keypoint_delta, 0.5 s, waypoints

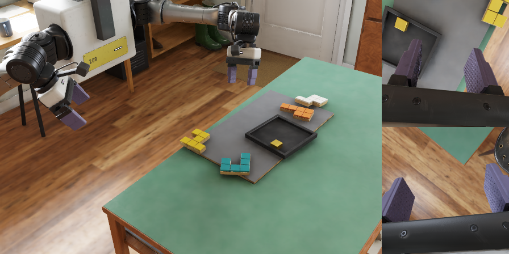R -309 570 924, 50 86 14, 10 10 -99, 94. L 127 664 1216, -12 91 -39, -85 11 52, 57. Base. Camera 1692, -3 57 82, 100 5 0

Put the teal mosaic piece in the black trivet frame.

R500500500 L497664395499425381501442440 B500500500
